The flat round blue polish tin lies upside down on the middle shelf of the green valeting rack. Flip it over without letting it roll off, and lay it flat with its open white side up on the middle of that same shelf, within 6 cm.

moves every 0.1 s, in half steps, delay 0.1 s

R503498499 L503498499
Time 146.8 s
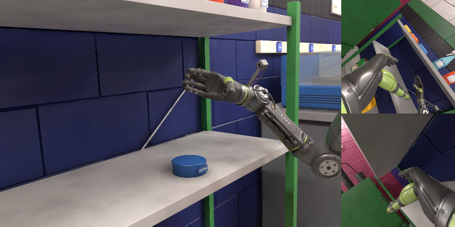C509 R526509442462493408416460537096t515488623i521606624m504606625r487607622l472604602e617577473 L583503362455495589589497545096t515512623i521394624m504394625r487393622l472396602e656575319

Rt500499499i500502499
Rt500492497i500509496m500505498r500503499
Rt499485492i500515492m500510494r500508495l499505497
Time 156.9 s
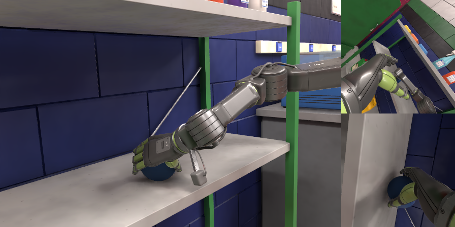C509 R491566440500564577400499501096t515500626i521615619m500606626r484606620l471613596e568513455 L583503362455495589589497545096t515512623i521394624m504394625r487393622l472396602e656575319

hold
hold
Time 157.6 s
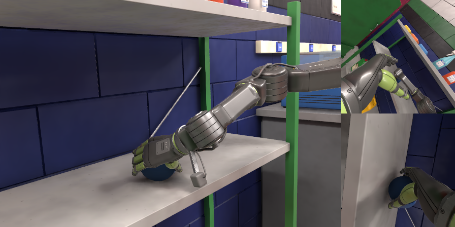C509 R491567440500564576400499501096t513497626i521616618m500608626r484609620l471613596e568514455 L583503362455495589589497545096t515512623i521394624m504394625r487393622l472396602e656575319

R505492503482500500500t502478490i500510492m502512491r502515490l499510490
R504488504473500500500t502480491i500504497m503509493r502510493l500506494
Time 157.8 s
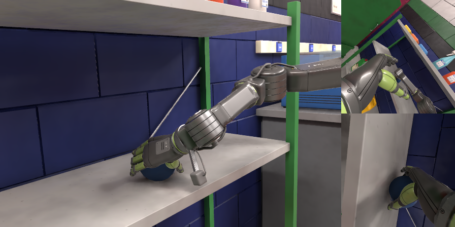C509 R491567439501567574400500501096t514491624i521623613m501614622r485614617l471616593e568514456 L583503362455495589589497545096t515512623i521394624m504394625r487393622l472396602e656575319

R504486506466500501500t499488494i500497503r502504497l501500500
R502486505463500502500t500496497i500494505m502501499l501496504
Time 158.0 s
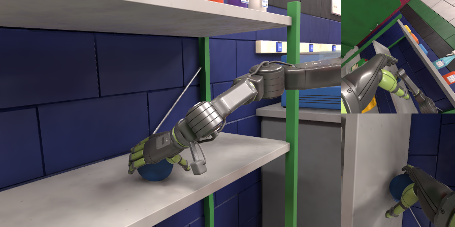C509 R491566440500575566400500500096t515477617i521625611m502620617r486622612l471621589e568512460 L583503362455495589589497545096t515512623i521394624m504394625r487393622l472396602e656575319

R502486505462500501500r501499501
R502486505462502501500t501499499
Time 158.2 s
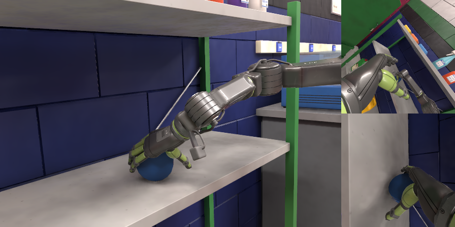C509 R491565440500584555400500500096t515475615i521621615m504620617r487622612l472618592e569511467 L583503362455495589589497545096t515512623i521394624m504394625r487393622l472396602e656575319

R501486507462502501500
R503488508462500501500
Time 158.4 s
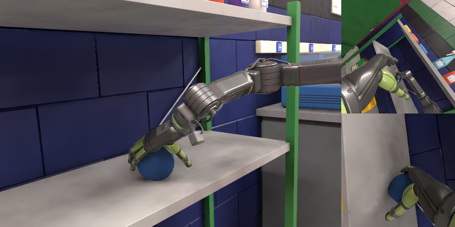C509 R491564440500591542400499501096t515474615i521620615m504620617r487621613l472617592e570510472 L583503362455495589589497545096t515512623i521394624m504394625r487393622l472396602e656575319

R503490508462500501500
R501490507463500502500
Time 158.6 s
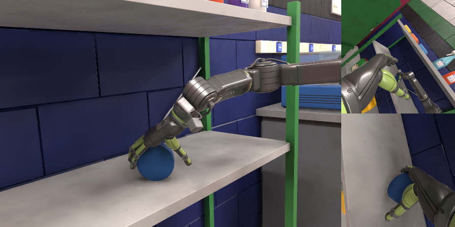C509 R491563440500596528400499501096t515474615i521620615m504620617r487621613l472617592e572510478 L583503362455495589589497545096t515512623i521394624m504394625r487393622l472396602e656575319

R502488505464502500500
R504488506462502499500
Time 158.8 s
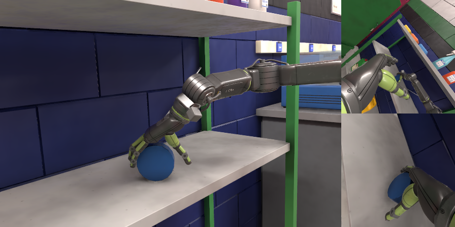C509 R491562441499599515400499501096t515474615i521620615m504620617r487621613l472617592e573511483 L583503362455495589589497545096t515512623i521394624m504394625r487393622l472396602e656575319

R503490508462500501500
R501492507462500501500
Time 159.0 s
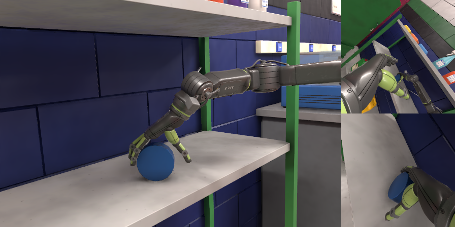C509 R491561441500600501400500502096t515474615i521620615m504620617r487621613l472617592e575512488 L583503362455495589589497545096t515512623i521394624m504394625r487393622l472396602e656575319

R501492507462500501500
R503494508463502502500
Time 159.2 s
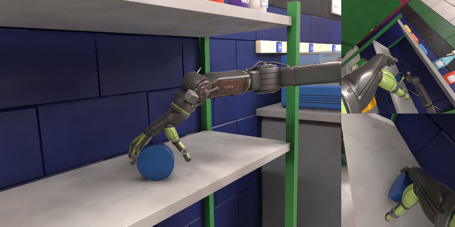C509 R491560441500599486400500502096t515474615i521620615m504620617r487621613l472617592e578513492 L583503362455495589589497545096t515512623i521394624m504394625r487393622l472396602e656575319

R504494506463502502500
R503496504462500501500
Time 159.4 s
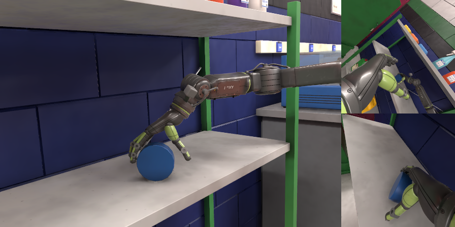C509 R491560442499596473400499502096t515474615i521620615m504620617r487621613l472617592e580515496 L583503362455495589589497545096t515512623i521394624m504394625r487393622l472396602e656575319

R502498505462500501500
R502498505463502502500
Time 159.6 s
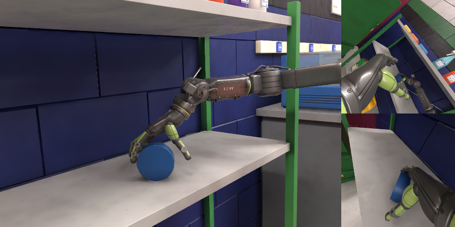C509 R491559442499591459400500502096t515474615i521620615m504620617r487621613l472617592e582516499 L583503362455495589589497545096t515512623i521394624m504394625r487393622l472396602e656575319

R502500505463502502500
R502500505462500501500
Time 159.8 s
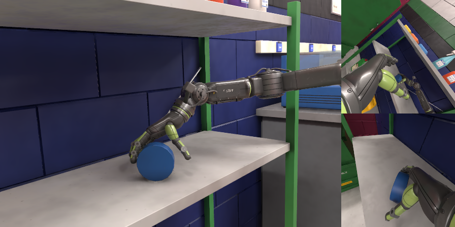C509 R491559442498585447400500503096t515474615i521620615m504620617r487621613l472617592e584518501 L583503362455495589589497545096t515512623i521394624m504394625r487393622l472396602e656575319

R503502504462500501500
R503504504462500501500
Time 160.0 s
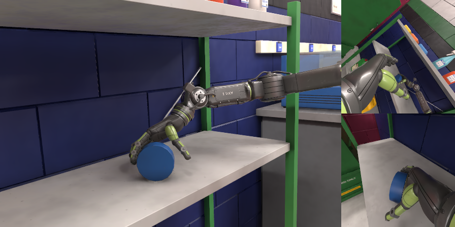C509 R491559442498576435400500503096t515474615i521620615m504620617r487621613l472617592e586521503 L583503362455495589589497545096t515512623i521394624m504394625r487393622l472396602e656575319

R503504504464500500500
R504504502469500500500
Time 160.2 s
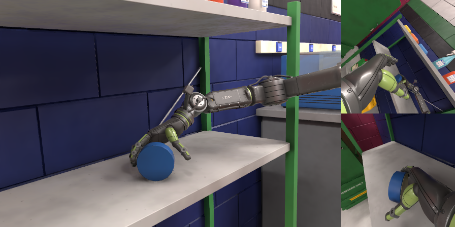C509 R491560443498566425400500503096t515474615i521620615m504620617r487621613l472617592e588525504 L583503362455495589589497545096t515512623i521394624m504394625r487393622l472396602e656575319

R503504499473502500500
R503502499479502501500
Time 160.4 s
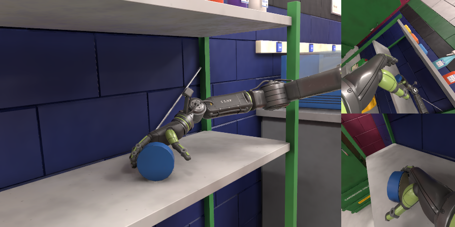C509 R491560443498557418400501503096t515474615i521620615m504620617r487621613l472617592e589528504 L583503362455495589589497545096t515512623i521394624m504394625r487393622l472396602e656575319

R503500499486500502500
hold
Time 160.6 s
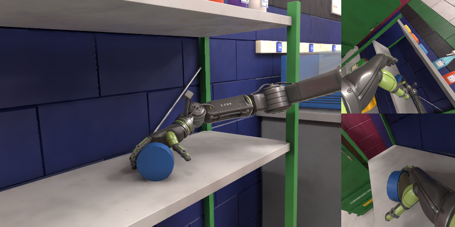C509 R491560443497552414400500503096t515474615i521620615m504620617r487621613l472617592e590531503 L583503362455495589589497545096t515512623i521394624m504394625r487393622l472396602e656575319

hold
hold
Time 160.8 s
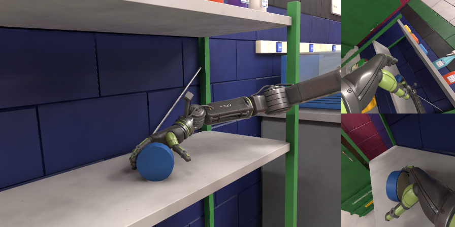C509 R491561443497550413400500503096t515474615i521620615m504620617r487621613l472617592e590532503 L583503362455495589589497545096t515512623i521394624m504394625r487393622l472396602e656575319

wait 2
R504498497
hold
R504498497
hold
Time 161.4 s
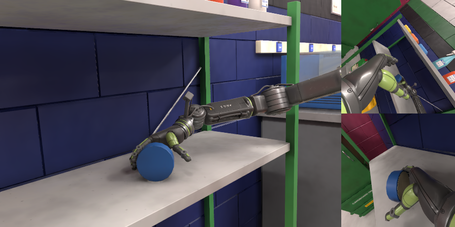C509 R491561442497550413400500503096t515474615i521620615m504620617r487621613l472617592e590532503 L583503362455495589589497545096t515512623i521394624m504394625r487393622l472396602e656575319

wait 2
Rt492499500m500496504r499496504
Rt491506504m500491504r499488505
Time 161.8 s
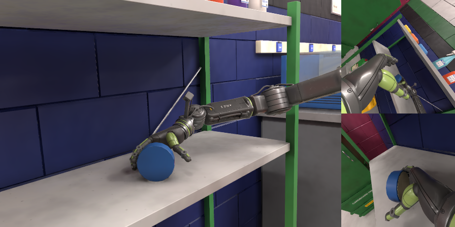C509 R491561442497550414400500503096t515474615i521620615m504620617r487621613l472617592e590532503 L583503362455495589589497545096t515512623i521394624m504394625r487393622l472396602e656575319

Rt491515507m499488503r499488505
Rt490516505m498490503r497488504
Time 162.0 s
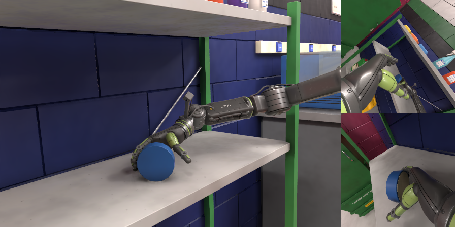C509 R491561442497550414400500503096t509475616i521620615m504616620r487616616l472617592e590532503 L583503362455495589589497545096t515512623i521394624m504394625r487393622l472396602e656575319

Rt494523505m500496504r495487503
Rt499530505m501498503r496487503
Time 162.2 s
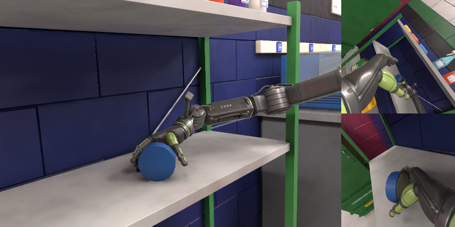C509 R491561442497550414400500503096t503486621i521620615m503610621r486608619l471617592e590532503 L583503362455495589589497545096t515512623i521394624m504394625r487393622l472396602e656575319

Rt500525504m501493503r499489502
Rt498521503m501487502r499487502
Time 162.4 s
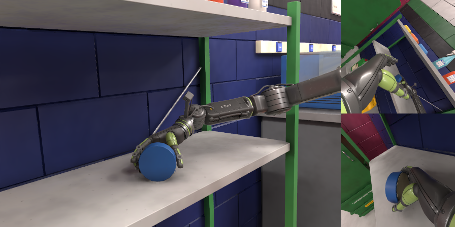C509 R491561442497550414400500503096t501498623i521620615m503611623r482603620l471617593e590532503 L583503362455495589589497545096t515512623i521394624m504394625r487393622l472396602e656575319

Rm501484502r499486502
Rr499487502
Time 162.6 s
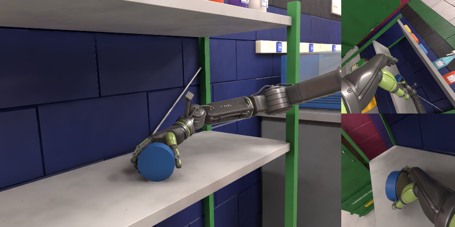C509 R491561442497550414400500503096t502499624i521620615m503612623r482604620l470617593e590532503 L583503362455495589589497545096t515512623i521394624m504394625r487393622l472396602e656575319

Rt497523502m501485502
hold
R502496496
R502492496507500499500
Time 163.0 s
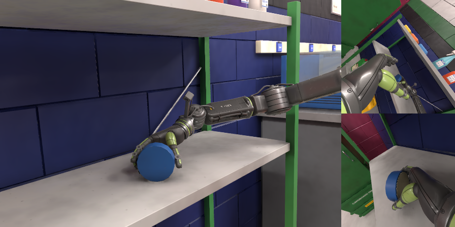C509 R491561442497550414400500503096t501499624i521620615m503612623r481604620l470617593e590532503 L583503362455495589589497545096t515512623i521394624m504394625r487393622l472396602e656575319

R502488496515498501500
R498482499526496502500
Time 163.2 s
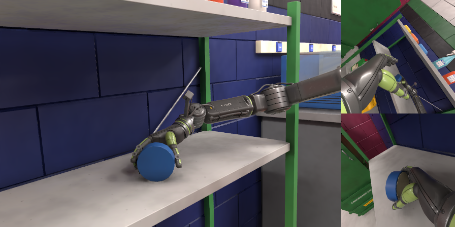C509 R491560442498553415400500503096t501500624i521620615m502612623r481604620l470617593e590532503 L583503362455495589589497545096t515512623i521394624m504394625r487393622l472396602e656575319

R496478500532496503500
R492476498537496503500
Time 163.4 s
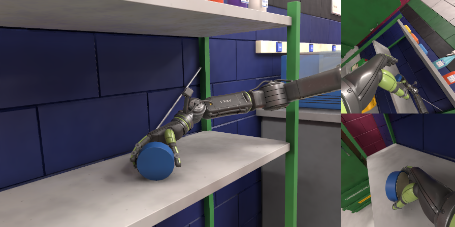C509 R490559442499562421400499501096t501500624i521620615m502612623r480604620l470617593e589529503 L583503362455495589589497545096t515512623i521394624m504394625r487393622l472396602e656575319

R491478500537496503500
R488478501537496503500
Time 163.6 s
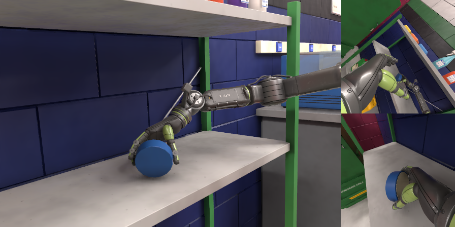C509 R489558442499572431400499500096t501500624i521620615m502612623r480604620l470617593e587524503 L583503362455495589589497545096t515512623i521394624m504394625r487393622l472396602e656575319

R487484500537496503500
R485486499537496503500
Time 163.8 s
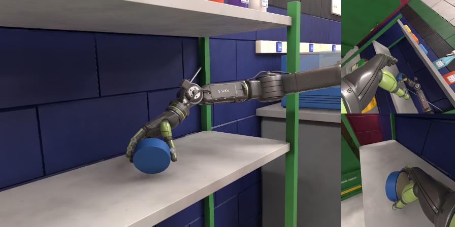C509 R488557443499581441400498498096t501500624i521620615m502612623r480604620l470617593e584521501 L583503362455495589589497545096t515512623i521394624m504394625r487393622l472396602e656575319

R483488498537494503500
R482490500536494505500
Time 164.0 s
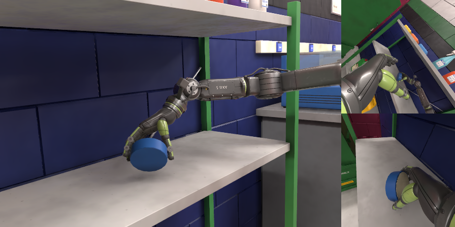C509 R486556444500588453400497496096t501500624i521620615m502612623r480604620l470617593e582518498 L583503362455495589589497545096t515512623i521394624m504394625r487393622l472396602e656575319

R482492500536496505500
R482494500537496503500
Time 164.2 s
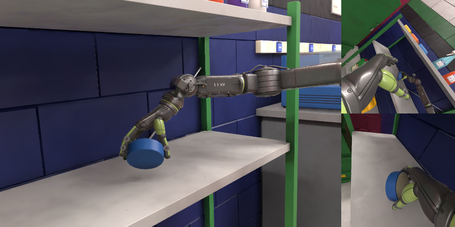C509 R484556444499594465400497493096t501500624i521620615m502612623r480604620l470617593e579516494 L583503362455495589589497545096t515512623i521394624m504394625r487393622l472396602e656575319

R482496500537496503500
R482500500537496503500
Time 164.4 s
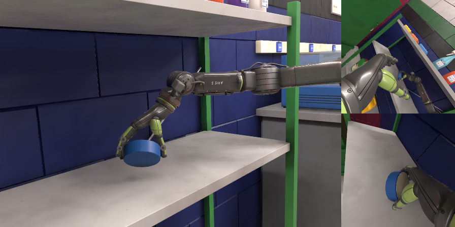C509 R481556445499598478400497492096t501500624i521620615m502612623r480604620l470617593e577514490 L583503362455495589589497545096t515512623i521394624m504394625r487393622l472396602e656575319

R485502499537496503500
R485504499537494503500
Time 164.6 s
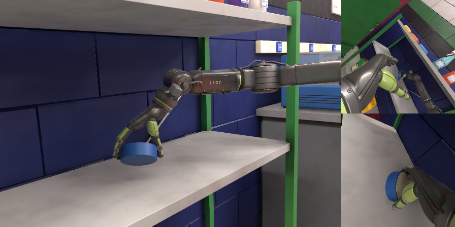C509 R479557445498600492401498490096t501500624i521620615m502612623r480604620l470617593e574512485 L583503362455495589589497545096t515512623i521394624m504394625r487393622l472396602e656575319

R485506499537494503500
R487508498537496503500
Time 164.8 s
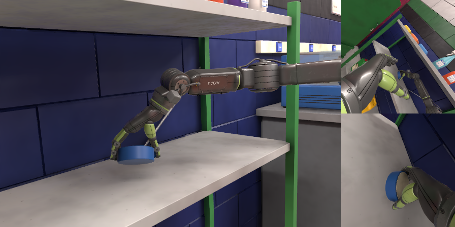C509 R477558446498600505401498487096t501500624i521620615m502612623r480604620l470617593e572511480 L583503362455495589589497545096t515512623i521394624m504394625r487393622l472396602e656575319

R490510497536496505500
R491512495536496505500
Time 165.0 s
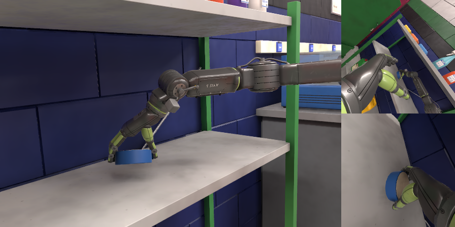C509 R475559447497598519401499486096t501500624i521620615m502612623r480604620l470617593e571510475 L583503362455495589589497545096t515512623i521394624m504394625r487393622l472396602e656575319

R493514496537496503500
R497512496532496503500
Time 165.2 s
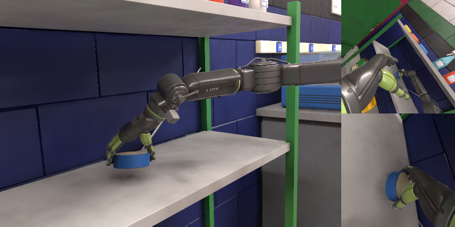C509 R474561447495595532401500484096t501500624i521620615m502612623r481604620l470617593e570510470 L583503362455495589589497545096t515512623i521394624m504394625r487393622l472396602e656575319

R502512496526496502500
R504508497519498503500
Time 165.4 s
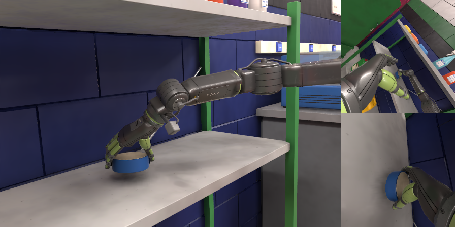C509 R473563447494590543401501483096t501500624i521620615m502612623r481604620l470617593e569511465 L583503362455495589589497545096t515512623i521394624m504394625r487393622l472396602e656575319

R502504496513498502500
R503500499
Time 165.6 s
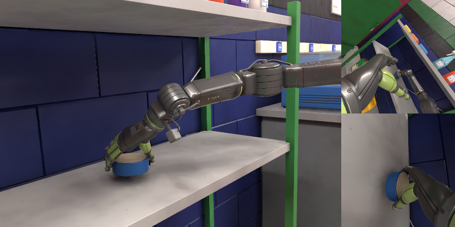C509 R473564447493587548402501482096t501500624i521620615m502612623r481604620l470617593e569511463 L583503362455495589589497545096t515512623i521394624m504394625r487393622l472396602e656575319

hold
hold
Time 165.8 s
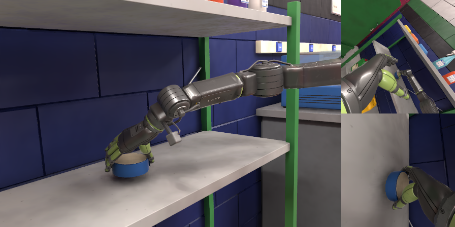C509 R473565447493587549402502482096t501500624i521620615m502612623r481604620l470617593e568512462 L583503362455495589589497545096t515512623i521394624m504394625r487393622l472396602e656575319

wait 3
R504496502
hold
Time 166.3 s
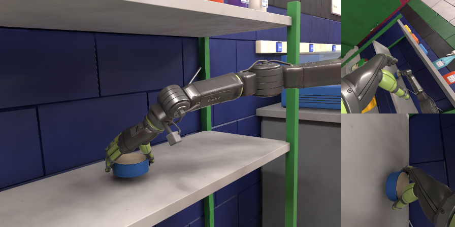C509 R473565447493587549402502482096t501500624i521620615m502612623r481604620l470617593e568512462 L583503362455495589589497545096t515512623i521394624m504394625r487393622l472396602e656575319

hold
hold
R503506499498500499500
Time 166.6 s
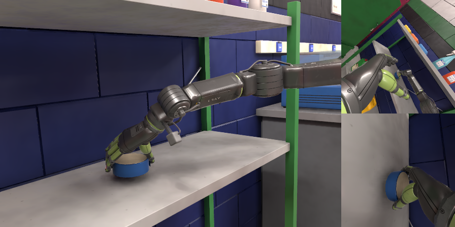C509 R473565447493587549402502482096t501500624i521620615m502612623r481604620l470617593e569512463 L583503362455495589589497545096t515512623i521394624m504394625r487393622l472396602e656575319

R503518499496500498500
R503520499
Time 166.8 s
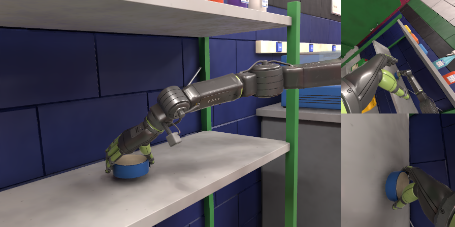C509 R473566447493587548402502482096t501500624i521620615m502612623r481604620l470617593e569512462 L583503362455495589589497545096t515512623i521394624m504394625r487393622l472396602e656575319

R503516499497500501500
R503512499497500501500
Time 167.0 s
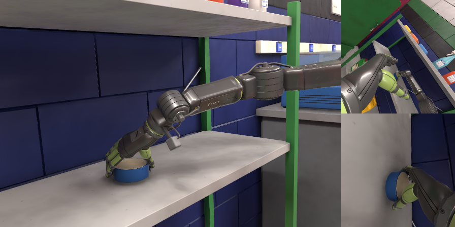C509 R473569447494588548402503482096t501500624i521620615m502612623r481604620l470617593e569513462 L583503362455495589589497545096t515512623i521394624m504394625r487393622l472396602e656575319

R504506500498500499500
hold
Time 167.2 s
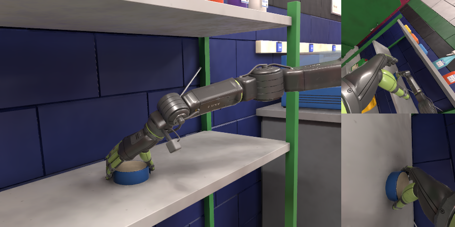C509 R473570447493588547402502482096t501500624i521620615m502612623r480604620l470617593e569514462 L583503362455495589589497545096t515512623i521394624m504394625r487393622l472396602e656575319

hold
hold
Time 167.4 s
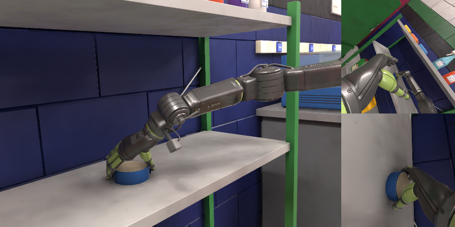C509 R473570447494588547402502482096t501500624i521620615m502612623r480604620l470617593e569514461 L583503362455495589589497545096t515512623i521394624m504394625r487393622l472396602e656575319

R502502501
hold
hold
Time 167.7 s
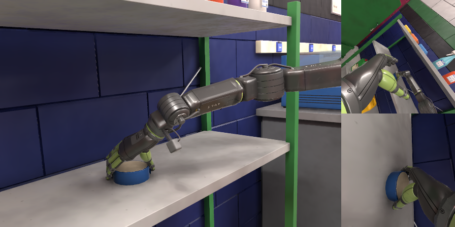C509 R473570447493588547402502482096t501500624i521620615m502612623r480604620l470617593e569515461 L583503362455495589589497545096t515512623i521394624m504394625r487393622l472396602e656575319

Rt499515502m501489502r500491502
R504500502t499505501m500496501r500497501l501500500
R503498504t500499499i500501499m500501499r500501500l500501499
Rt500498499i500504497m500503498r500502500l500503497
